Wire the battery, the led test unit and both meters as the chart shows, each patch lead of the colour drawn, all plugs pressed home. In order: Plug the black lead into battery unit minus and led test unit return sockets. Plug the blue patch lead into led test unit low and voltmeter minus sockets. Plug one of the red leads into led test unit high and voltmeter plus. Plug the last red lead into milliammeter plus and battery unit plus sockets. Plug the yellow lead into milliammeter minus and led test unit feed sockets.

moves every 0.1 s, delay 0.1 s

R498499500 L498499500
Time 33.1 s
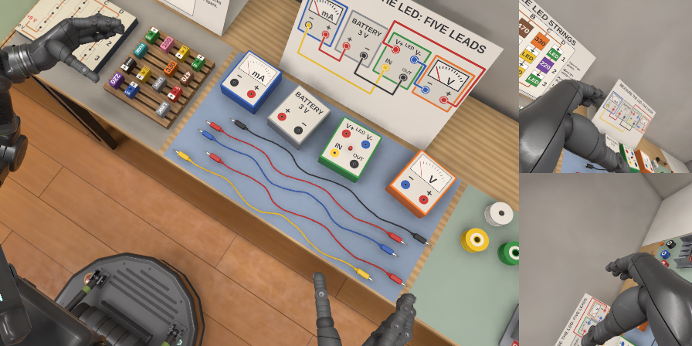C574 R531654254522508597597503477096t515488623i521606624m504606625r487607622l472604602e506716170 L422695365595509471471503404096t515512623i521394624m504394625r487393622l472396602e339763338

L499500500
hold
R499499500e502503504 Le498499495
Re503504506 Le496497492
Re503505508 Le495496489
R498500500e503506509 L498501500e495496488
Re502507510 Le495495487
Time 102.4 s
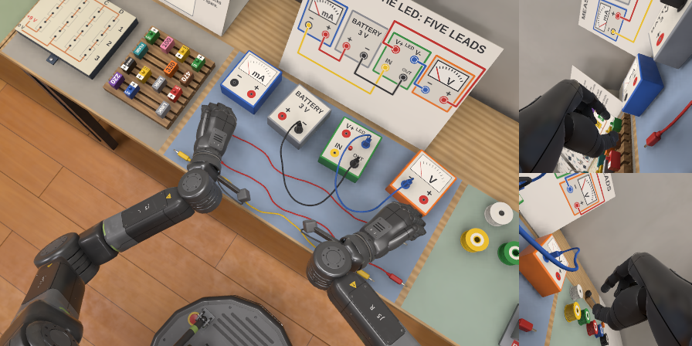C574 R572731287571571497548455575010t516529624i515565626m506543574r490540566l479539560e567690203 L470746352472571565447545428009t515471624i515436625m507457574r490460566l479461560e401732267

hold
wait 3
R501500498
hold
hold
hold
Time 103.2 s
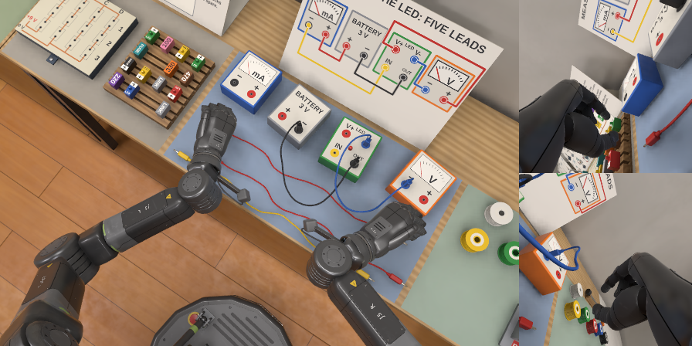C574 R572731287571571497549455575010t516529624i515565626m506543574r490540566l479539560e567690203 L471746352472571565447545428009t515471624i515436625m507457574r490460566l479461560e401732267

hold
Re498511496
R499499499e495523492
Re491532489
R500498499e488533489
Re486532489
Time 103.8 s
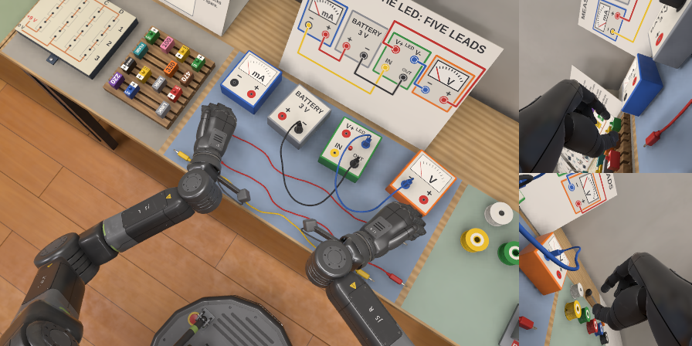C574 R572731287570571497549455575010t516529624i515565626m506543574r490540566l479539560e564701200 L470746352472571565447545428009t515471624i515436625m507457574r490460566l479461560e401732267

Re484531490
Re482531491
Re484525493
hold
hold
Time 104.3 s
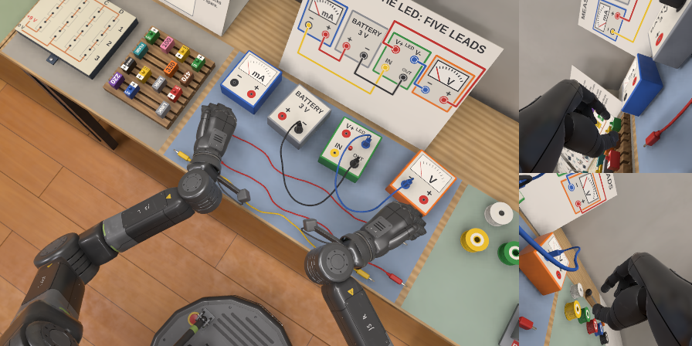C574 R572731287570571497549455575010t516529624i515565626m506543574r490540566l479539560e557713197 L470746352472571565447545428009t515471624i515436625m507457574r490460566l479461560e401732267

hold
R501504499498500500500 L501500499499500502500
R501509499495500501500 L502503500498499505500
R500518500490500501500 L503507501495498509500
R500526501486501502500 L503510502493497512500
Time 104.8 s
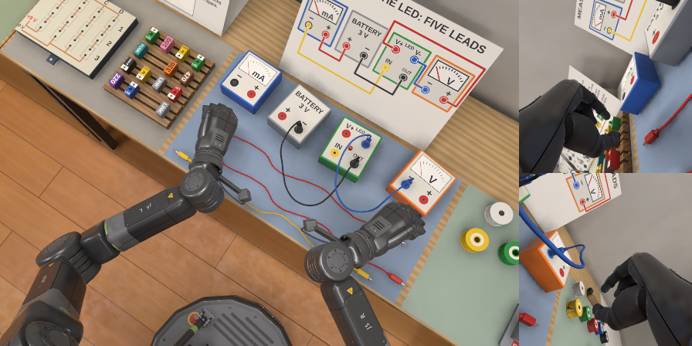C574 R572735287570571492549461578010t516529624i515565626m506543574r490540566l479539560e556713198 L471748352467571562445540426009t515471624i515436625m507457574r490460566l479461560e403732269

R501533502483501504500 L503513503491496515500
R501536502482501505500 L503515503489496516500
R501537502482501506500 L503516503487496515500
R501537502483501507500 L503517503487496513500
R500535501487501507500 L503519502489497510500
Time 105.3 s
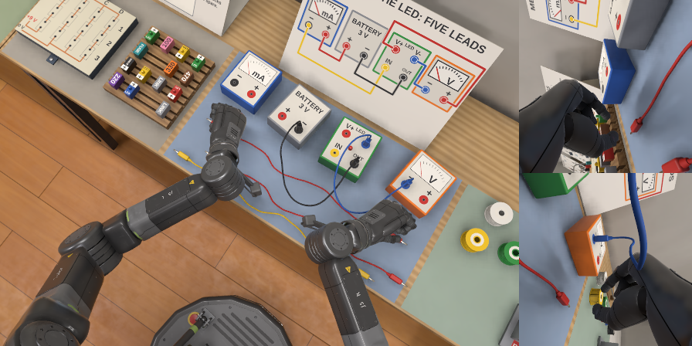C574 R573752288564570469552489584010t516529624i515565626m506543574r490540566l479539560e548713205 L471756353446571546444511418009t515471624i515436625m507457574r490460566l479461560e415731274

R500533500491501505500 L502520501491498507500
R500527499495501503500e492497509 L501520499495499504500
R500521499498500502500e497494507 L500517499
R501512499e501494504 L500512499
R500507499e501496503 L500506499500500500500
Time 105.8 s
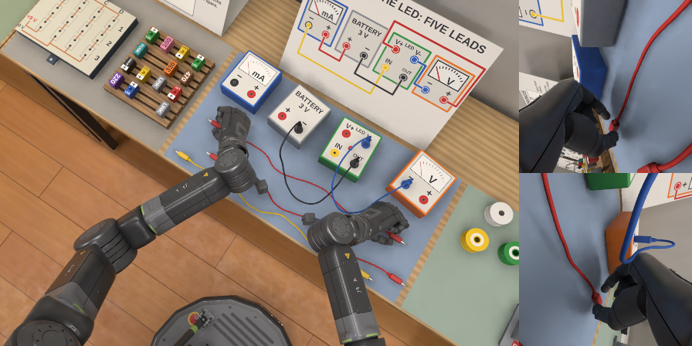C574 R573765288560571462554500584010t516529624i515565626m506543574r490540566l479539560e544712209 L471765354441570539445500416009t515471624i515436625m507457574r490460566l479461560e420731274

hold
hold
hold
hold
hold
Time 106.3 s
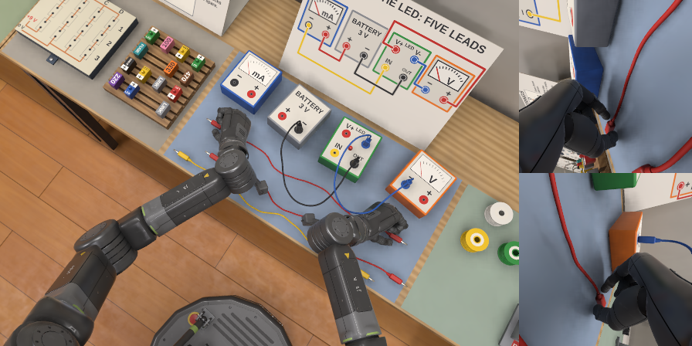C574 R572766288560571462554500584010t514529624i515565626m506543574r490540566l479539560e544711210 L471766354440570539445500416009t515471624i515436625m507457574r490460566l479461560e420731274

hold
R500499498t501504500i501496500 L500498499t500498500i500503500
R500498498t501505500i501494500 L500497499t500496500i500505500
Rt501505500i501494500
Rt500504500i501493500 L500497499t500496500i501505500
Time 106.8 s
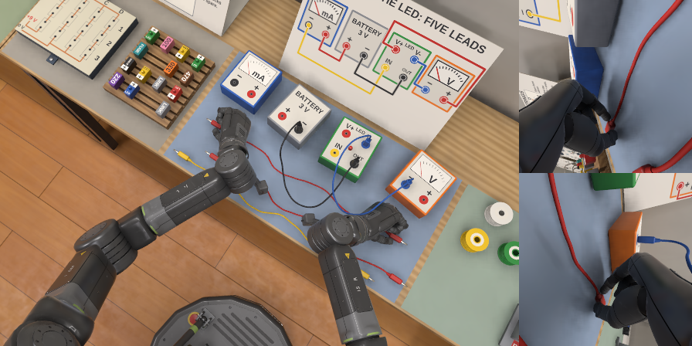C574 R573765288560571462554500584003t515533624i516560626m506543574r490540566l479539560e545711209 L472765354440570539445500416004t515468624i515440626m507457574r490460566l479461560e420731274

Rt500504500i501493500 Lt500497500i501505500
Rt500501500i500496499 Lt500497500i501505500
Rt501513495i502486494m500500499r500500499l500501499 Lt501495499i501507498
R500499499t502523490i504477489m500500497r500500497l500500497 Lt502482493i503518492m500500498r500500497l500500498
Rt502516494i503485494l501500497 Lt503470487i505528485m500500497
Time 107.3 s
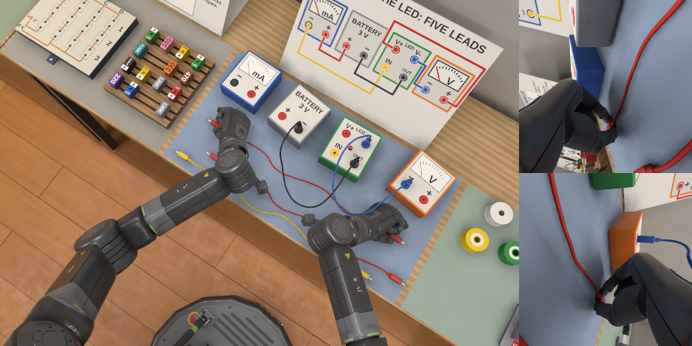C574 R573765288560571462554500584000t515535624i516556626m506543573r490540565l479539559e545711209 L471765354440570539445500416000t515466624i516444625m506457574r490460565l479461559e420731274

Rm500500497r500500497l501500497 L501498499t504468484i506530483m500500497r500500497l501500497
Rt502518494i502482492m500500497r500500497l501501497 Lt504468485i506531483m500500497r500500497
Rt502514495i501485494m500500497r500500497 Lm500500497r500500497l501500498
Ri502485494m500500497r500500497l500500498 Lt505469485m500500497r500500497l500500498
Rt503515495m500500497r500501497l500500498 Lm500500497r500500497l500500498
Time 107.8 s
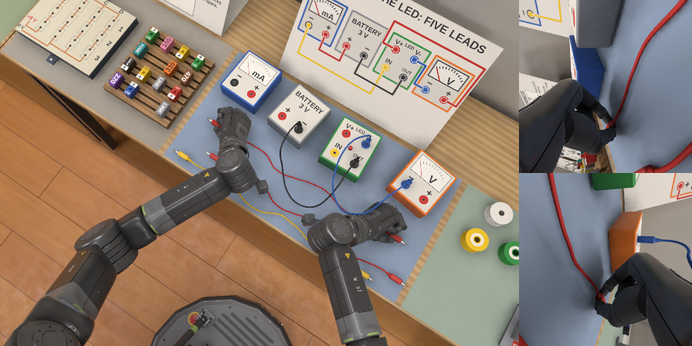C574 R572765288560571462554500584000t515535624i516556625m507543568r490540560l479540554e545711209 L472765354440570539445500416000t514464624i516444625m507457568r490460561l479461555e420731274

Rm500500497l500500498
R500497499 L500497499m500500497r500499497l500499498
R500494499m500500497r500501498l500501499 L500494499
R499489497501500499500 L499489497501500499500
R496484493503499498500 L497484493502501498500t506469485m500499498r499499499l500499499
